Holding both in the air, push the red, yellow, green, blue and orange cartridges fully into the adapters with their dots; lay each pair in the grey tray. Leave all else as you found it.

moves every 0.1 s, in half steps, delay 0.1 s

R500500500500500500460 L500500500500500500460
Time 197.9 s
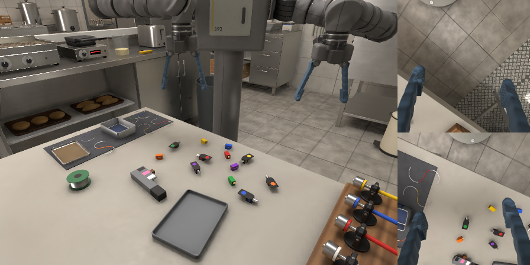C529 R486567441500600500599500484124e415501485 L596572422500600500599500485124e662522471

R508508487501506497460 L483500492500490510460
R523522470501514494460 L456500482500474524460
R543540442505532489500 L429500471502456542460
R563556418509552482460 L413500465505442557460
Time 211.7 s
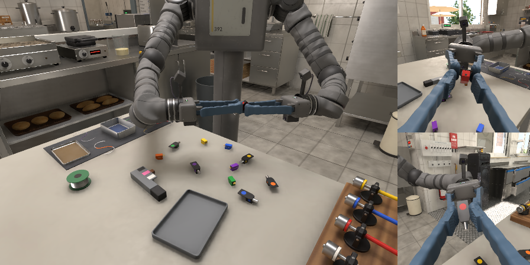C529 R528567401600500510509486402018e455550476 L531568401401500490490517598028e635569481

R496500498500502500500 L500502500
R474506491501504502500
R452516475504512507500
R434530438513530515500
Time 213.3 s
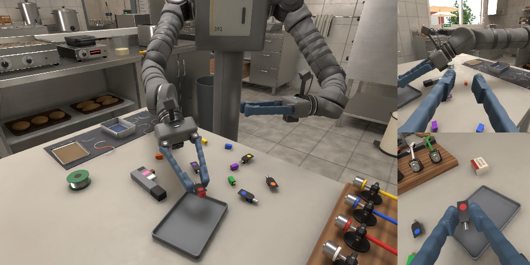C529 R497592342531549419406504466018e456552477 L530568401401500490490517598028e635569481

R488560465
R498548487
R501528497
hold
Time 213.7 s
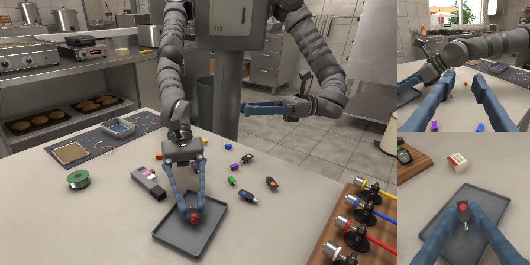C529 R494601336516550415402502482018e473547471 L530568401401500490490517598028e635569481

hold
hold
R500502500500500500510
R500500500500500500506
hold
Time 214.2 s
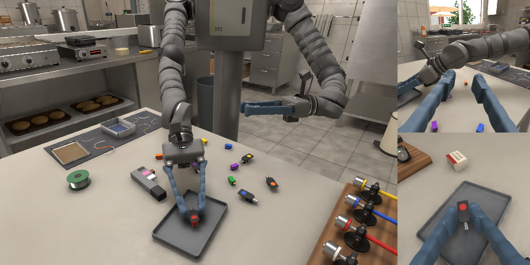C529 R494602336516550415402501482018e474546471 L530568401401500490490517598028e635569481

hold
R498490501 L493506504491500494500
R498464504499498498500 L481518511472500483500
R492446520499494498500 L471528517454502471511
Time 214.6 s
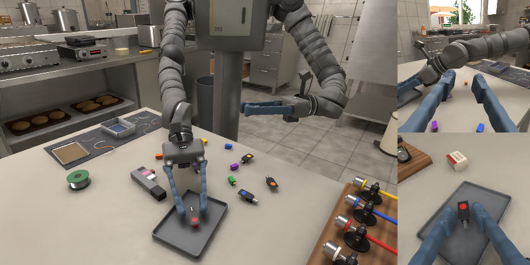C529 R495601336516550415402501482028e474546471 L530569401401501490490518598028e635569481

R482442548496486498504 L467532520444504463500
R473448574493480497500 L471528517440504458500
R465452601489470495500 L471528517435508455500
R461454624486460493500 L471530517427514450500
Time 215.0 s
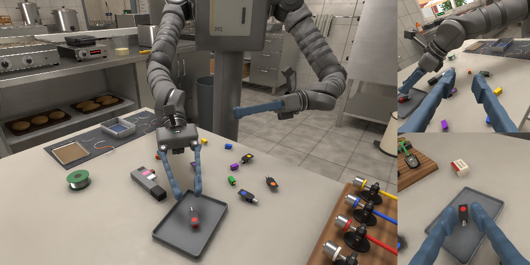C529 R491592342521548415403502477024e458555478 L525574404402517489498548588031e636568480

R457456636483454492500 L472532519425522447500
R458460637480450492500e361512612 L474530518428526447500
R460462636479448490500e387510608 L475530517432530447500
R455462637475446488500e413514607 L477530516434536446500
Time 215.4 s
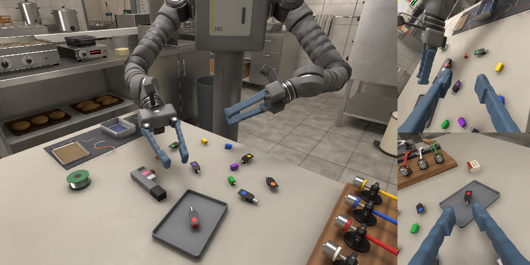C529 R484585363542540419411502455028e432560496 L520579407410541486526577558039e636564475

R452458639470444489500e434516603 L475528517435542443500
R450456643467444486500 L475528517436546442500
R448452647465444485500 L475528517438552441500
R447454650464448483500 L475530517442558440500
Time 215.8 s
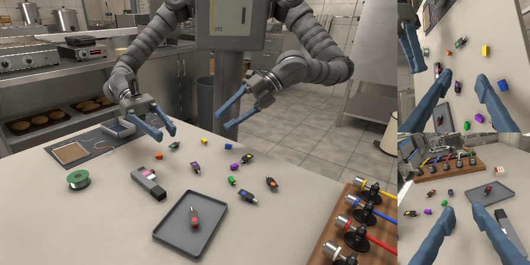C529 R476579387568526431429497429028e418563515 L515584410424563485561578516039e632558468

R446456645467454484500 L474528518447562439500
R450462636473462485500 L474530518451566439500
R453466619477470487500 L472530519456570438500
R461474596483478490500 L470532520463572438500
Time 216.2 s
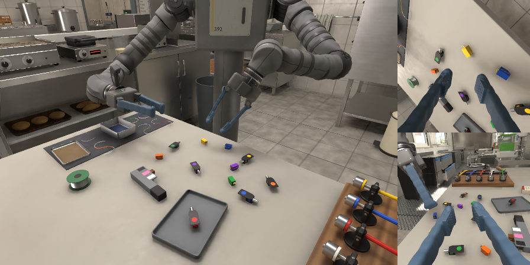C529 R467572413586509449450488414028e412563529 L511589413444582485581549467039e621551458

R469482572487484492500 L468532524470572441500e395462460
R482488541 L467534522476568446500
R491494518 L470530523482558456500
L480518513491536472500
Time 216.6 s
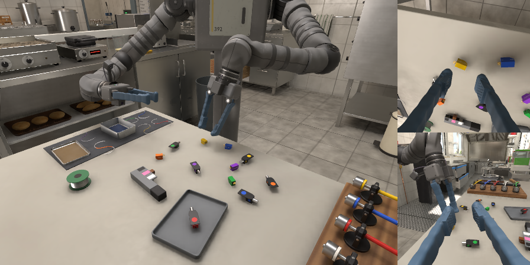C529 R462569426591501458459483411028e408562537 L505595417469594485568511427039e605544451

L490508507
hold
hold
hold
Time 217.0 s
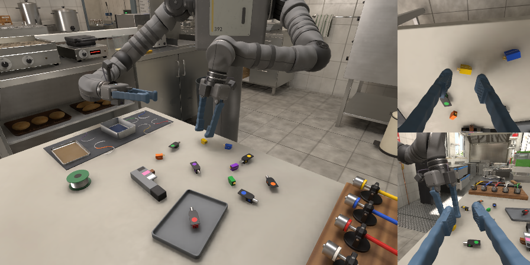C529 R461568427591500459459483410028e408561537 L503597419479597486556500417039e597542449

L497520499
L494538499
L494548499
L494540499500500500479
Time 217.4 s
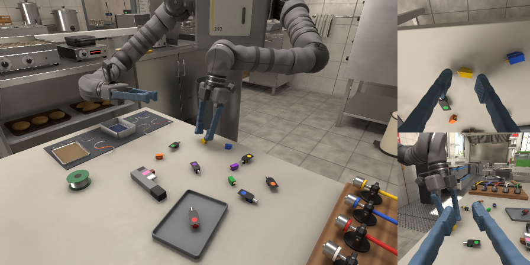C529 R461568427591500459459483410028e408561537 L502601419479597486556500417039e596544450

L497524499
L499512498
hold
L502498499
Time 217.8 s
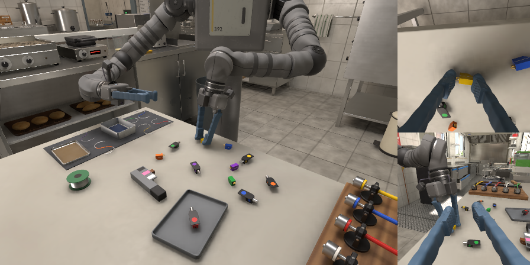C529 R462568427591500459459483410028e408561537 L502605418479597486556500417026e595546451

L500480500498506501500
L496458501498516501500
L482440502498542501500
L470434506498568504500
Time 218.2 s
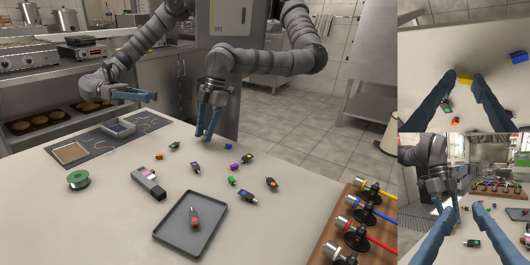C529 R462568427591500459459483410028e408561537 L501601418477596486551500414026e596545451

L462434509495588506500
L461438510492598510500
L460444508490600514500
L460448508488602515500
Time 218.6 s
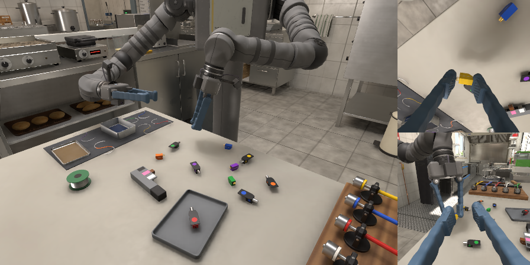C529 R462568427591500459459483410028e408561537 L495590420469595497502497400026e594540448

L461452510485600520500
L462454509482600524500e470506506
L462456509480598528500
L462458509479596529500
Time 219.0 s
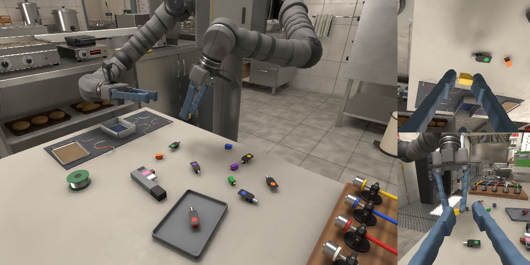C529 R462568427591500459459483410028e408561537 L488581421460591511446486417026e589539448

L461458510476594533500
L461456510473594535500
L456456510471592539500
L455456512469590543500
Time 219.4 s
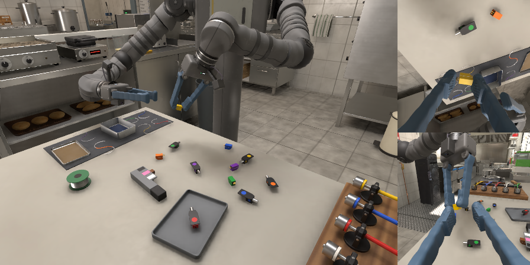C529 R461568427591500459459483410028e408561537 L482574423453585523415463462026e582540449

L450456512468586546500
L444458514467584547500
L438466516468576546500
L434478521472564541500
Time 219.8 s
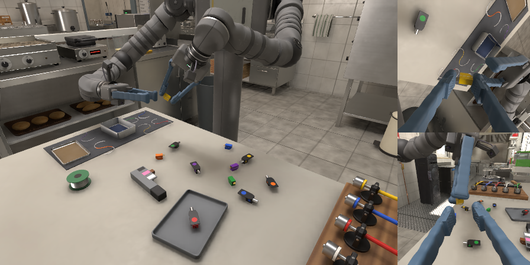C529 R462568427591500459459483410028e408561537 L473566425446577535423438516026e573539451

L440496519480542528500
L449510518488522515500
L468512510
L485508506
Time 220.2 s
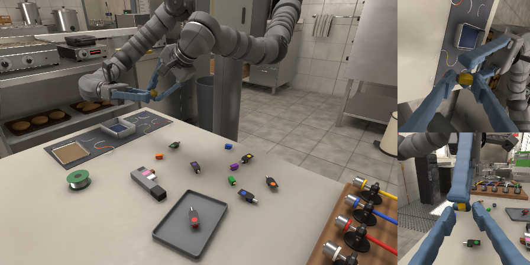C529 R461568427591500459459483410028e408561537 L463566428444572541440430540026e562537454

hold
hold
hold
L501498497
R500500500500500500471 L502498496
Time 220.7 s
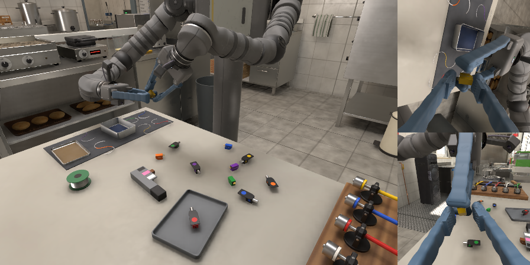C529 R461568427591500459459483410028e408561537 L461566429443572540441430540026e561537455

hold
hold
hold
hold
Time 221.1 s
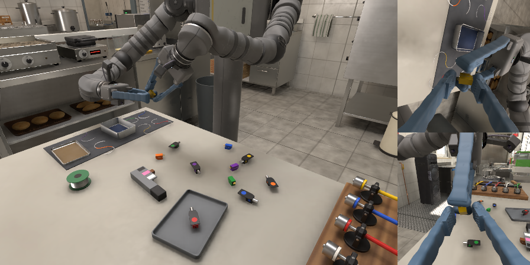C529 R461568427591500459459483410028e408561537 L462566428443572540441430540026e561537455

hold
hold
hold
L500500500500500500515
hold
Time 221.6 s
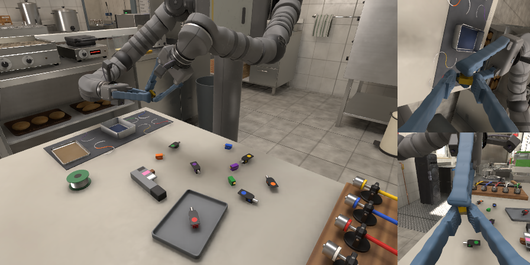C529 R461568427591500459459483410010e408561537 L462566428443572540441430540026e561537455

hold
hold
L503498498
L522486485498500501500
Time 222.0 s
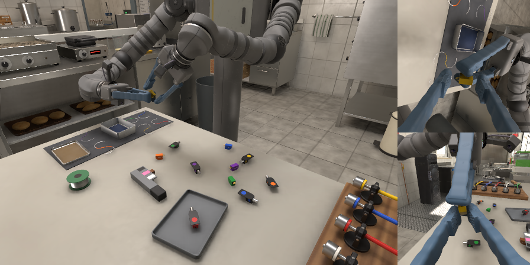C529 R461568427591500459459483410010e408561537 L462566428443572540441430540041e561537455

L546476469493500500500
L584494450479500502500
L614522437467500501490
L636552429454500500500
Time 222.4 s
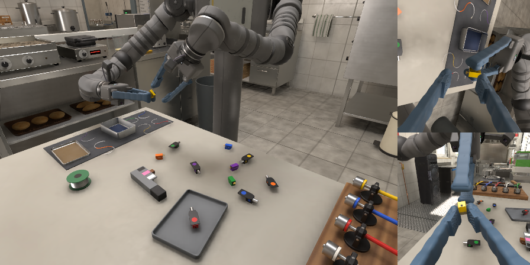C529 R461568427591500459459483410010e408561537 L471564422443574535441433545041e567537453

L641566426443502498500
L644574427436502495500
L642576428432504493500e622580540
L642578428434504489500e614576551
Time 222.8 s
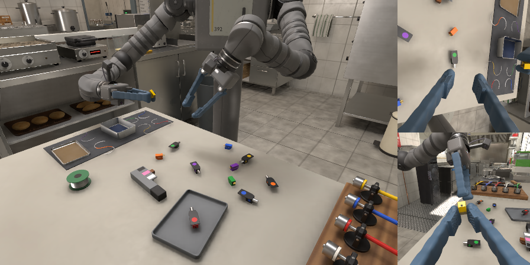C529 R461568427591500458459483410010e408561537 L496575409444582507440454565031e589550454

L640578429435504486500e605570559
L634574431444502485500e597558557
L624568437451502485500e586546555
L603558449465500488500e570532547
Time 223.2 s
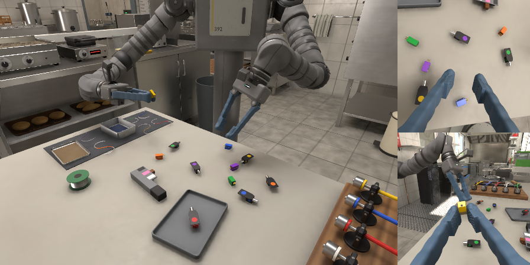C529 R461568427591500459459483410010e408561537 L520588397450584477440485578031e608562463

L582548461474500491500e554522536
L549528476e532512522
L524514489
hold
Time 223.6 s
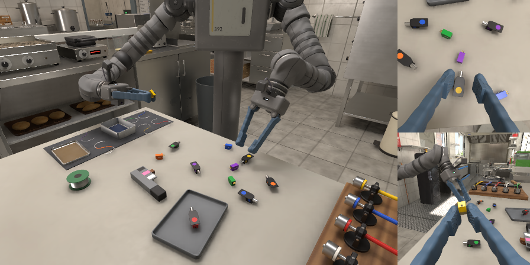C529 R461568427591500459459483410010e408561537 L533596391454582466440499580031e618567470

hold
hold
hold
L495520496
L491536494
